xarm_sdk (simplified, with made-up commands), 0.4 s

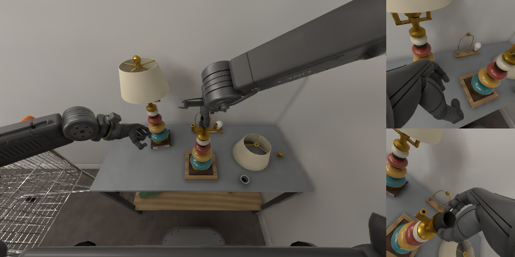R 453 -40 350, -1 -1 -100, 100 1 -1, 34, tips 13 16 105, 21 62 106, 6 61 105, -8 33 51, -18 33 46. L 411 162 272, -25 -64 -72, -95 3 31, 23, tips 13 -15 91, 14 -64 91, 5 -37 63, -8 -33 55, -18 -33 50. Base. Head 0 48. Camera 132 1 657, 67 0 -74, 0 -100 0
right.set_servo_cartesian([452.6, -39.8, 350.4, -179.4, 0.5, 90.8])
right.set_gripper_position(355)
right.move_thumb(12.9, 15.7, 104.6)
right.move_index(20.8, 62.4, 105.8)
right.move_middle(5.6, 61.5, 104.7)
right.move_ring(-7.8, 33.2, 51.2)
right.move_little(-18.1, 33.1, 46.0)
left.set_servo_cartesian([410.7, 162.2, 272.3, 156.9, -38.2, -77.0])
left.set_gripper_position(245)
left.move_thumb(13.3, -14.5, 90.7)
left.move_index(13.7, -64.1, 91.3)
left.move_middle(5.0, -36.7, 62.9)
left.move_ring(-8.1, -33.4, 55.1)
left.move_little(-17.5, -32.5, 49.8)
base.move(0.0, 0.0, 0.0)
head.move(0.1, 47.9)

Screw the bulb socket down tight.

right.set_servo_cartesian([451.9, -39.9, 350.6, -179.9, -0.1, 143.3])
right.set_gripper_position(352)
right.move_thumb(13.2, 15.6, 104.5)
right.move_index(20.4, 63.4, 105.8)
right.move_middle(5.0, 61.8, 105.7)
right.move_ring(-7.8, 33.2, 53.6)
right.move_little(-18.1, 33.1, 48.6)
left.set_servo_cartesian([410.4, 162.5, 272.2, 156.9, -38.2, -77.0])
left.set_gripper_position(252)
left.move_thumb(13.2, -14.6, 90.8)
left.move_middle(5.0, -36.7, 62.8)
left.move_ring(-8.1, -33.5, 55.1)
left.move_little(-17.6, -32.9, 49.5)
base.move(-0.1, 0.1, 0.0)
